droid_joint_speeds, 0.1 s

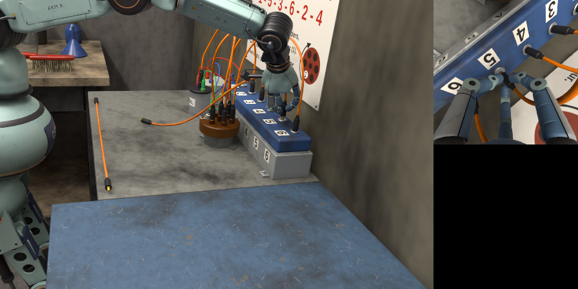R joints 25 63 40 33 65 -66, 724 -207 161, 38 34 -86, 77 40 49, 13, tips 0 -13 146, 13 7 147, -13 7 147. Torso joints 322. Base. Camera 192 -1217 552, 30 86 -42, 95 -29 8

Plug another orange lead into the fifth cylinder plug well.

[0.00, 0.00, 0.00, 0.00, 0.00, 0.00, 1.00, 0.000, 0.000, 0.000, 0.000, 0.000, 0.000, 0.012, -0.003, -0.001, 0.000, 0.000, 0.000, 0.00]
